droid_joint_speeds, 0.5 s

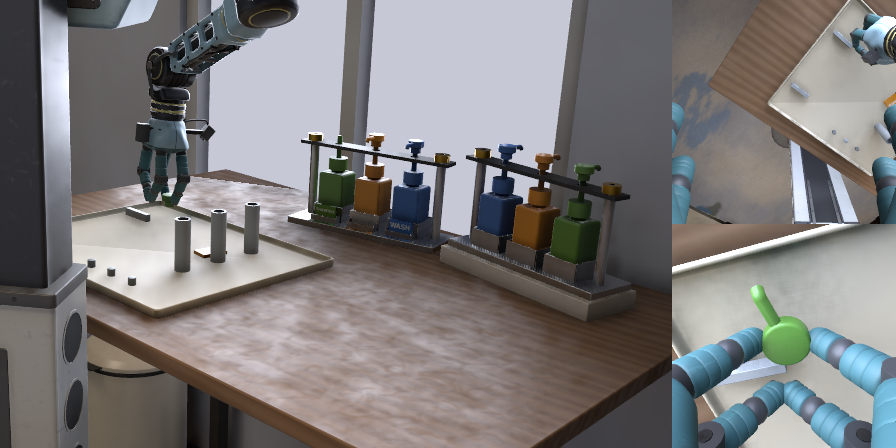R joints 67 7 -105 52 -92 62 7, 499 -42 52, -8 7 -99, -77 -64 2, 22, tips 19 -17 130, 19 20 131, -19 6 130, -19 -5 130. L joints 114 38 -95 95 -71 98 -33, 472 147 452, 0 0 -100, 0 -100 0, 112, tips 19 66 131, 19 -66 131, -19 -66 131, -19 66 131. Torso joints 841. Base. Camera -1075 -464 478, 96 7 -28, 9 -99 6

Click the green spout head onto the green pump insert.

[0.31, 0.62, 0.04, 0.51, -0.05, 0.18, 2.00, 0.94, 0.000, 0.000, 0.000, 0.000, 0.000, 0.000, 0.000, 0.000, 0.000, 0.000, 0.000, 0.000, 0.00, 0.00, 0.00, 0.00, 0.00, 0.00, 0.00, 0.00, 0.000, 0.000, 0.000, 0.000, 0.000, 0.000, 0.000, 0.000, 0.000, 0.000, 0.000, 0.000, 0.000, 0.000, 0.000, 0.000]
